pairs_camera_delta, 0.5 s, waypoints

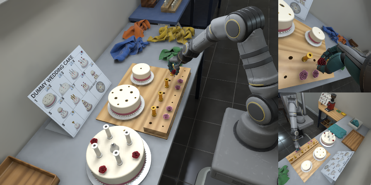R 185 -112 1142, 11 69 71, -52 -57 64, 24, tips 13 21 104, 20 57 105, 5 58 105. Base. Camera 902, -11 -70 -71

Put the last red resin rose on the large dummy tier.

position x=-93 y=+68 z=-87 rotation rx=-2.1 ry=-11.3 rz=-11.3 grip=-15 thumb thumb_x=+1 thumb_y=+13 thumb_z=-3 index index_x=-1 index_y=-7 index_z=-2 middle middle_x=+0 middle_y=-7 middle_z=-2 | base forward=+0 left=+0 turn_left=+0.0
